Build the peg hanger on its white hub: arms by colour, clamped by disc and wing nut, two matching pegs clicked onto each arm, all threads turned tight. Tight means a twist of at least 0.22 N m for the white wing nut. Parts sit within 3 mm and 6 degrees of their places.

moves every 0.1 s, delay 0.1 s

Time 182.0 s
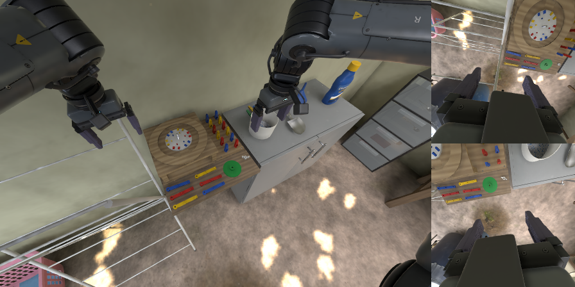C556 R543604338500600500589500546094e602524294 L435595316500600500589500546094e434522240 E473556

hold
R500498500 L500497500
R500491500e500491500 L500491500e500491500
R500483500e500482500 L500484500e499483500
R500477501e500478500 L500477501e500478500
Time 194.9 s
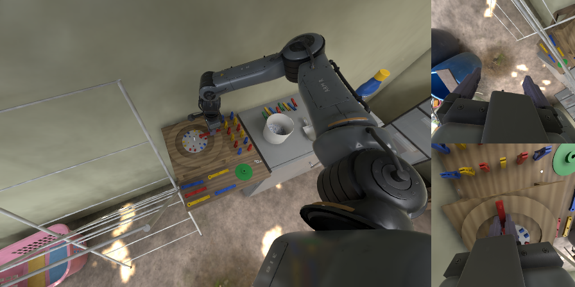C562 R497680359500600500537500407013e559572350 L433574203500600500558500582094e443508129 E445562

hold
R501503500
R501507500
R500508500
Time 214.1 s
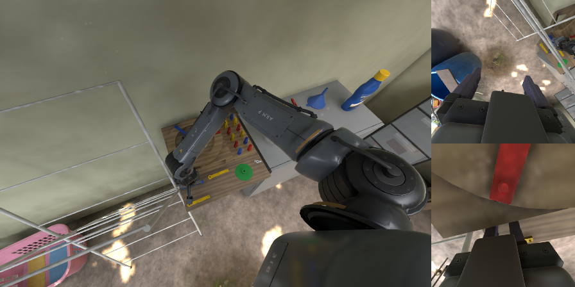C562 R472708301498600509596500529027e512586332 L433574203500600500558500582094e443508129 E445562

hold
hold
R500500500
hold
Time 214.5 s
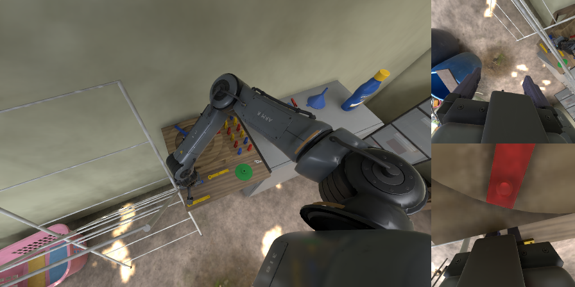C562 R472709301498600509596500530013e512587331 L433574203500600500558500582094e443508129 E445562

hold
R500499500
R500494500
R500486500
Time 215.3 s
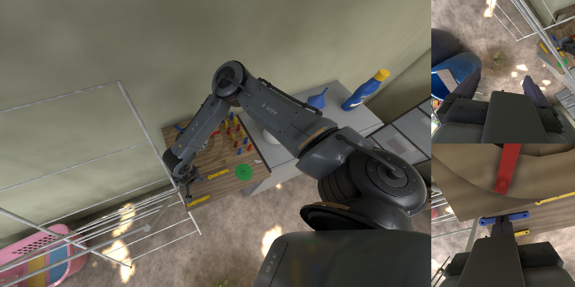C562 R473696301497600509596500528005e513580334 L433574203500600500558500582094e443508129 E445562

R518444510500522500500e522465515
R525453523500531499500
R528471538500536499500
R528488549500537499500
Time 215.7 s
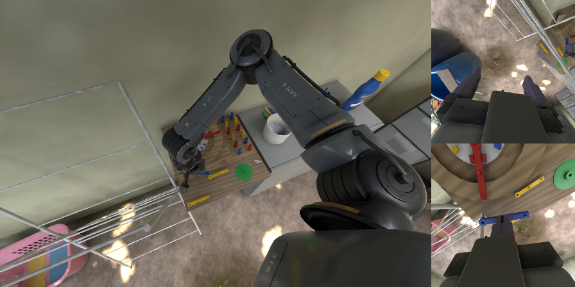C562 R481674307500600510600500491005e524566341 L433575203500600500558500582094e443508129 E445562

R524501553500534499500
R518507551500530500500
R511511543501522500500
R505511534501514500500
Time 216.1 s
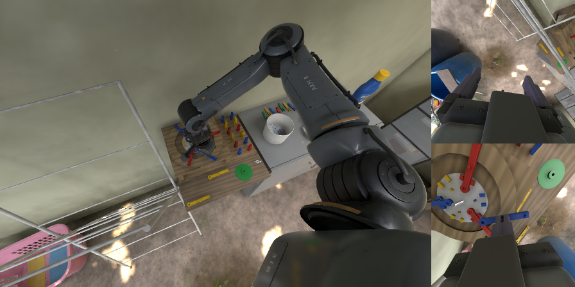C562 R490674330506600508584500445005e543566347 L433575203500600500558500582094e443508128 E445562

R500509521500507500500
R499507511
R499504504
R500501501
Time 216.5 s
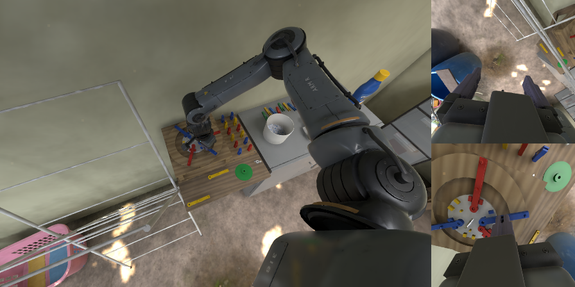C562 R491678338507600507578499438005e545568348 L433574203500600500558500582094e443508129 E445562

hold
hold
R499503500
R499506500
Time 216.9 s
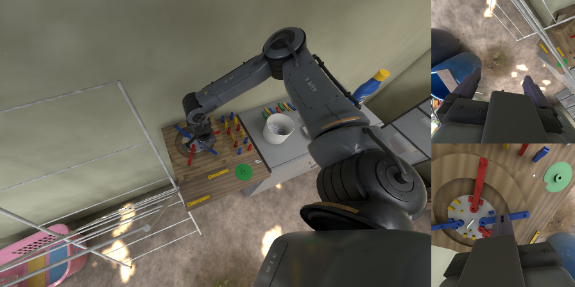C562 R491678338507600508578500438005e545568348 L433575203500600500558500582094e443508129 E445562

R500507500
R500507500
R500507500e501508500
R500507500e501509500
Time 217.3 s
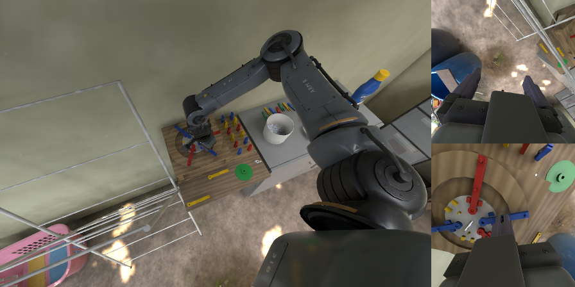C562 R491681338507599508579500438005e545570348 L433574203500600500558500582094e443508129 E445562

R501504500e501506500
hold
hold
hold
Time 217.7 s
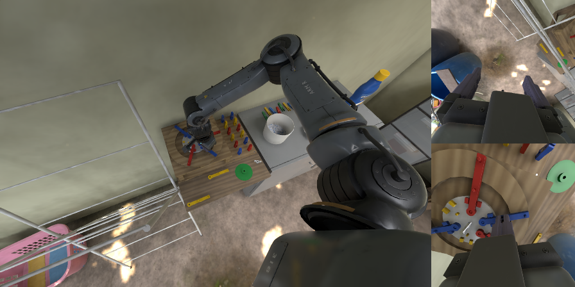C562 R491682338507599508579499438005e545572348 L433574203500600500558500582094e443508129 E445562

R500501500500501500519
hold
hold
hold
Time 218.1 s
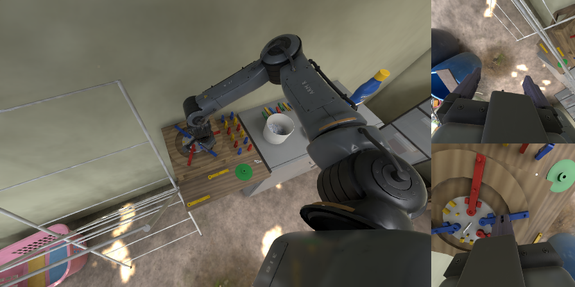C562 R491682338507599508578500437005e545572348 L433574203500600500558500582094e443508129 E445562

hold
hold
R500498500
R500491498
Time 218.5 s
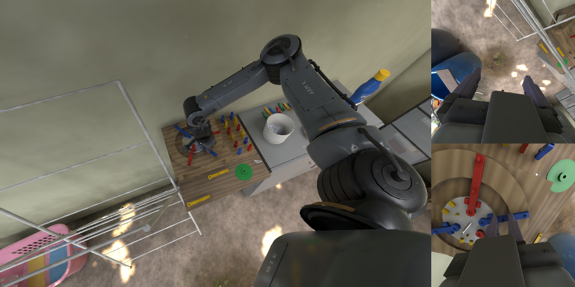C562 R491682338507599508578499437024e545572348 L433574203500600500558500582094e443508129 E445562

R501483494500500500508
R502481482
R504485467500501500500
R503497454500505501500
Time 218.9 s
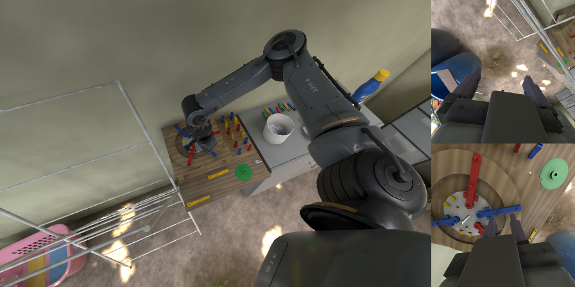C562 R491676332507599508578500437032e546570348 L433574204500600500558500582094e443508129 E445562

R501509447499510501500
R499519446498514502500e476516494
R497524448497516503500e474520491
R496528449497518503500
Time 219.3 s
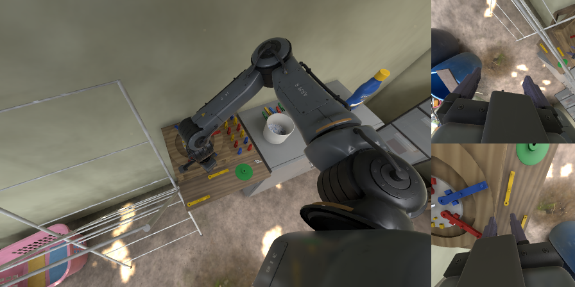C562 R492680310505600505567501425032e539573346 L433574203500600500558500582094e443508129 E445562

R494530452497518503500
R493532457498516503500
R493533463499514502500
R492530474499510502500
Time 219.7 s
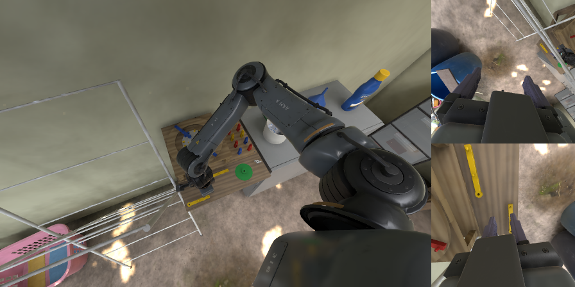C562 R489694290502600501546500411032e528586341 L433574203500600500558500582094e443508129 E445562

R491525485499506502500
R494518495
R497511500500501500500
hold
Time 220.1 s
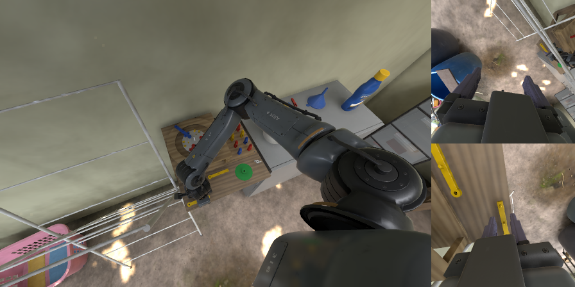C562 R486704284500600500538500408032e522595336 L433574203500600500558500582094e443508129 E445562

hold
hold
R500510500
R500519500
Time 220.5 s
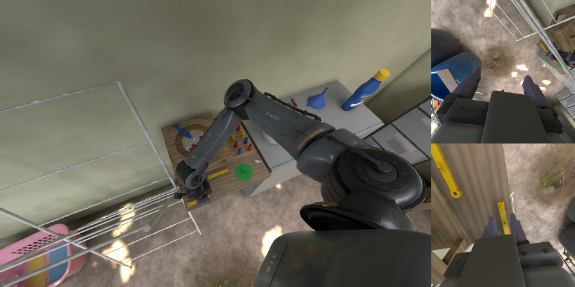C562 R486705284500600500538500407032e522596335 L433574203500600500558500582094e443508129 E445562

R500517500
R499508500500500500468
R500503500
hold
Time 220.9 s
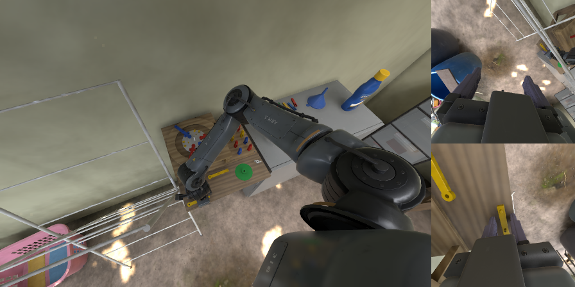C562 R486711284500600500538500407032e522599334 L433574203500600500558500582094e443508129 E445562

hold
hold
hold
hold
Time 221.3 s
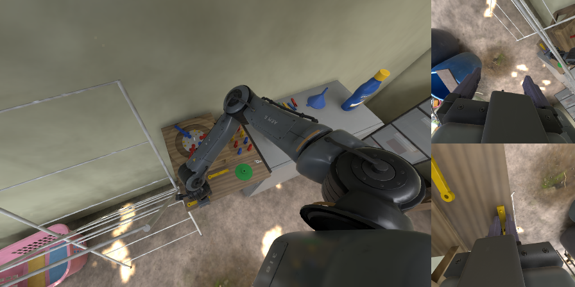C562 R486711284500600500538500407013e522600334 L433574203500600500558500582094e443508129 E445562

hold
R500499501
R500494500
R500486500500501500500
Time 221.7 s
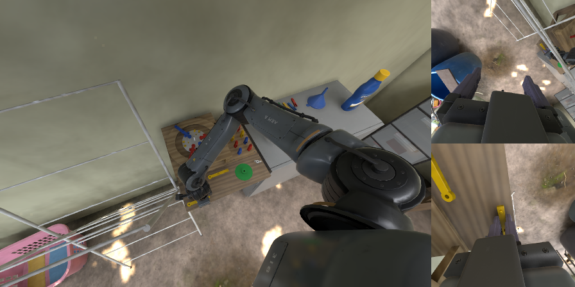C562 R486711284500600500538500407013e522599334 L433574203500600500558500582094e443508129 E445562

R500477501500505500500
R501469503500511500500e505482510
R501461509500523500500e510478513
R500457515500535500500e515478514
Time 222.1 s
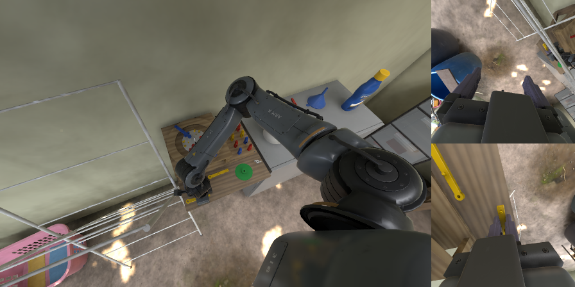C562 R486699285500600500525500403013e523594336 L433574203500600500558500582094e443508129 E445562

R497460522500541500500e517479513
R494465526500543500500
R491471528500545499500
R488476529500545499500e508479507
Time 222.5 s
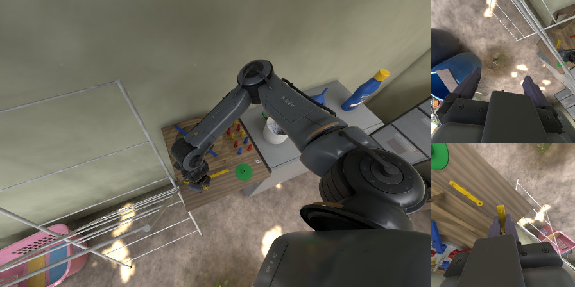C562 R484682295500600500464500407013e531585342 L433574203500600500558500582094e443508129 E445562

R486479529500546500500e505478505
R485481529500546500500e506485504
R485484529500546500500e504484503
R484486530500546500500e500486501
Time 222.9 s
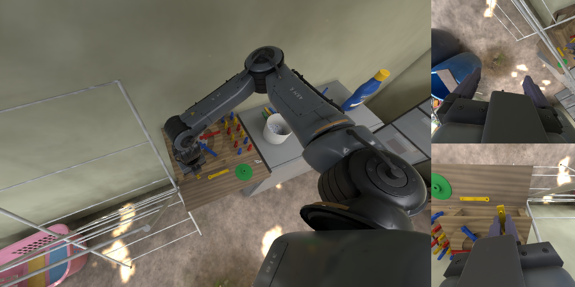C562 R478673308500600500412500452013e534577345 L433574203500600500558500582094e443508129 E445562

R482486530500546500500e501491501
R481488530500545500500e496488499
R480491531501545500500e492491498
R476492532501545500500e490497496
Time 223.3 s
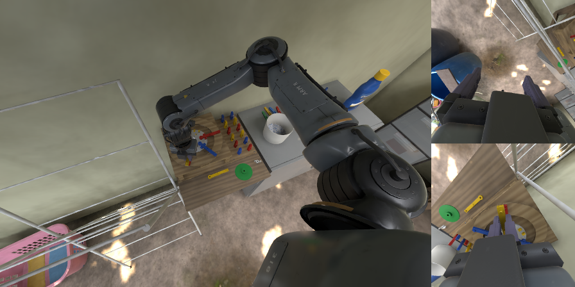C562 R470668321500600500402500519013e534573345 L433574203500600500558500582094e443509129 E445562

R477497532500545500500e486497495 Le499500500
R473500533500544501500e482495493
R471511531500540500500e477507489
R472518525500534500500
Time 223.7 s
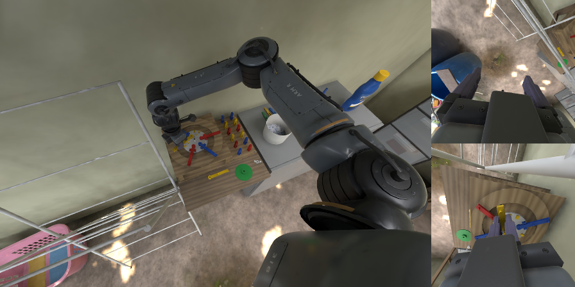C562 R459668336500600500436500576013e528571343 L433575203500600500558500582094e442509129 E445562

R481525515501524500500
R489526507501514500500
R495522502501506500500
R498513500
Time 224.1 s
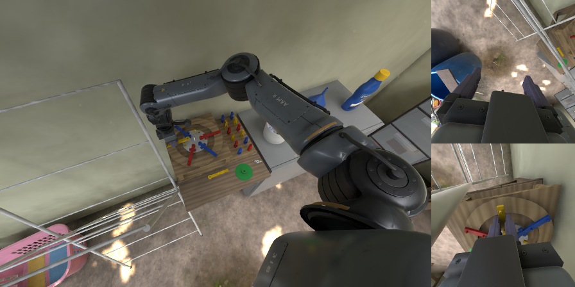C562 R452677341501600500463500593013e518577338 L433574203500600500558500582094e443508129 E445562

R500505500
hold
hold
hold
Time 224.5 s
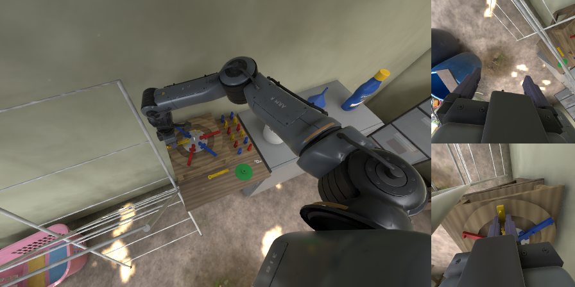C562 R451679341500600501463500593013e518579337 L433574203500600500558500582094e443508129 E445562

R499503499500501500500
R499506500
R500508500
R500507500
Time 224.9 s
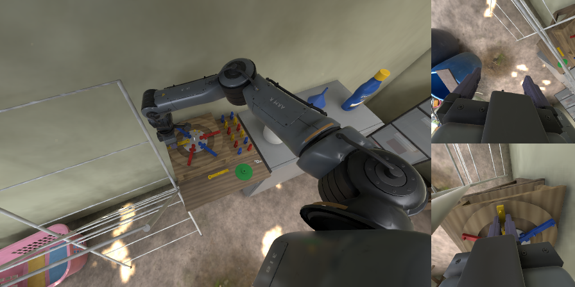C562 R451681341500600500464500593013e517580336 L433574203500600500558500582094e443508129 E445562

R500507500
R500506500
R500504500
R500501500
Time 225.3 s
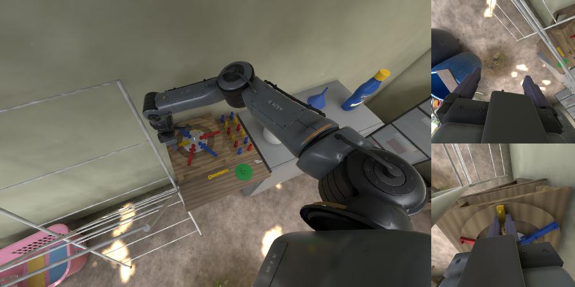C562 R451684341500600500464500593013e517582336 L433574203500600500558500582094e443508129 E445562

hold
hold
R500501500500500500519
hold
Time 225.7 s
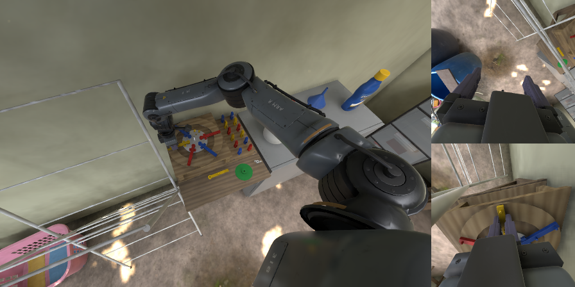C562 R451684341500600500464500593013e517582336 L433574203500600500558500582094e443508129 E445562

hold
hold
R500500500
hold
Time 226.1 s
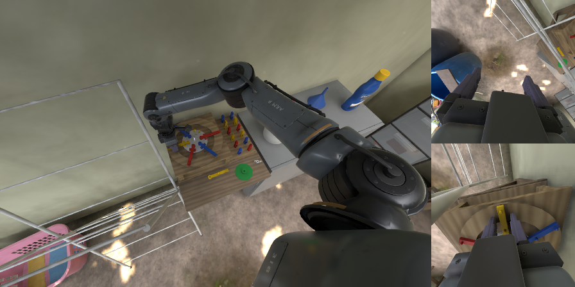C562 R451684341500600500464500593032e517582336 L433574203500600500558500582094e443508129 E445562

R500494500500501500500
R501485499500502500500
R503474496500505500494
R506465490499511501500e514481511
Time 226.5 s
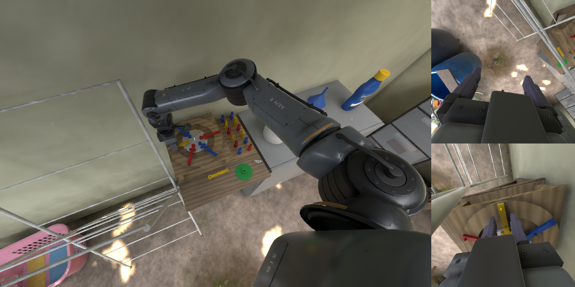C562 R451680341500600500466500594032e518581337 L433574203500600500558500582094e443508129 E445562

R513461481499518501500e519474513
R524465471500524501500e525470514 Le500499500
R533478464500528502500e530479514
R540494461499531502500
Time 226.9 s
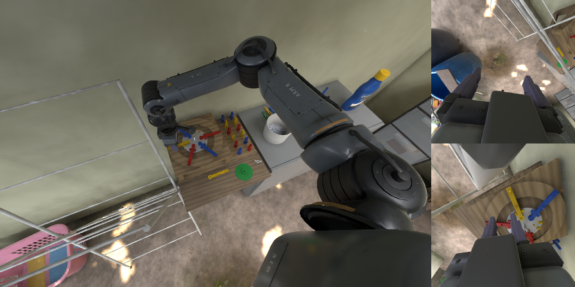C562 R459664331497600501496499600032e526570342 L433574204500600500558500582094e443508129 E445562

R543508464499533501500
R544518468500534501500
R543525472500534502500e525518506
R542530476500534502500e521517504
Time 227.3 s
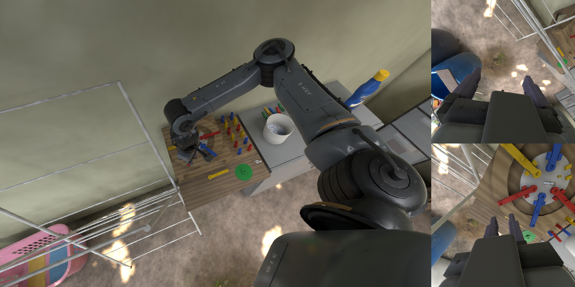C562 R478669316495600503544499590026e539573347 L433575203500600500558500582094e443508129 E445562

R534527483501528501500
R520518492501517501500
R511511497500509501500
R509509498500506500500e507510500
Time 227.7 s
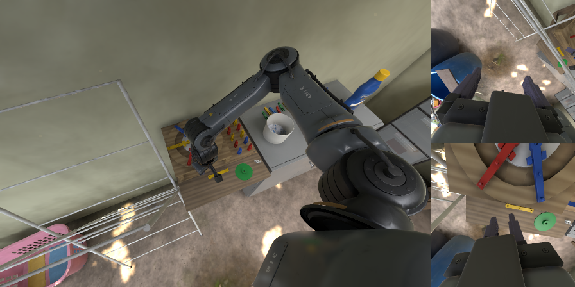C562 R490679310495600506572500569026e546579348 L433574203500600500558500582094e443508129 E445562

R508509498500506500500e510517499
R508510497500506500500e515526498
R508510496500506500500e519539493
R509509497500507500500e525547489
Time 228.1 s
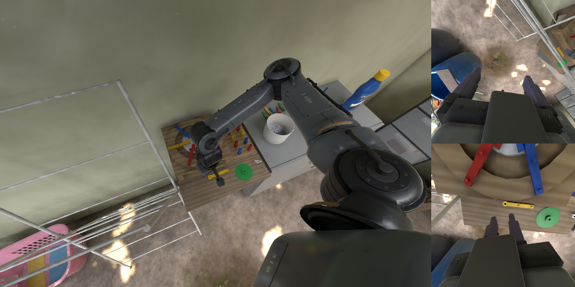C562 R494683309495600506578500562026e550587347 L433574203500600500558500582094e443508129 E445562

R509510499500507501500e525543486
R513516502501508501500e527538485
R519527504501513501500e532539480
R523534505501516500500e534534479
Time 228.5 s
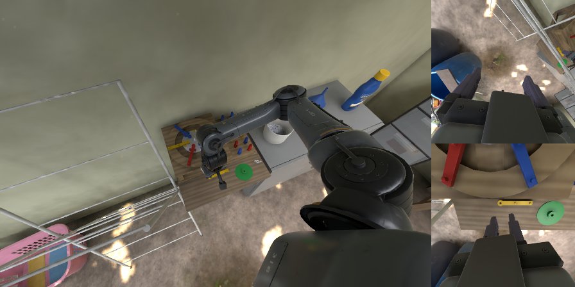C562 R499689309495600507585501552026e561605341 L433574203500600500558500582094e443508129 E445562

R519531511501512500500e526515488
R509524516501507500500
R502516514
R499509507
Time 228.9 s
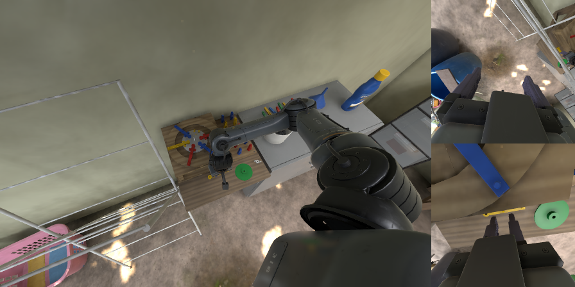C562 R505701314497600509593499538026e572614336 L433574204500600500558500582094e443508128 E445562

hold
hold
R500501500
R500510500
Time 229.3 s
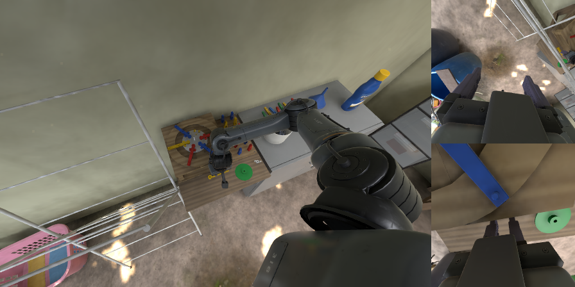C562 R505703315497600509593500538026e573614336 L433574203500600500558500582094e443508129 E445562

R500518500
R500516500
R499509500500500501474
R499503500
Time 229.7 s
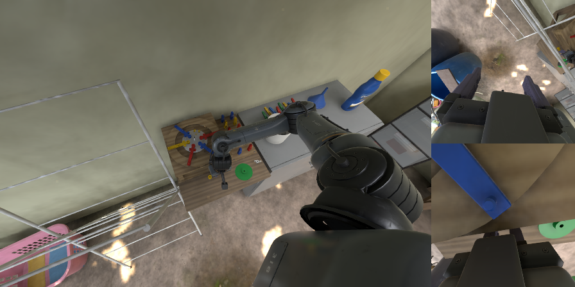C562 R505709315497600509593500538026e573616335 L433574203500600500558500582094e443508129 E445562

hold
hold
hold
hold
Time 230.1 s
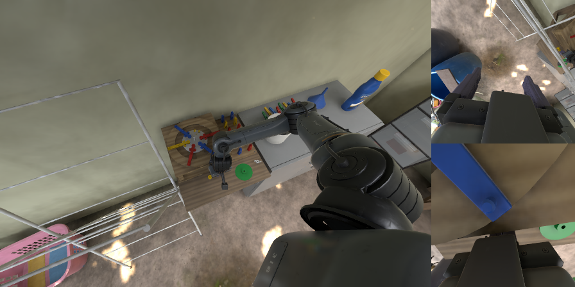C562 R505709315496599509593500538005e574616334 L433574203500600500558500582094e443508129 E445562

R500499500
R500494500
R500486500
R501476498500498500500
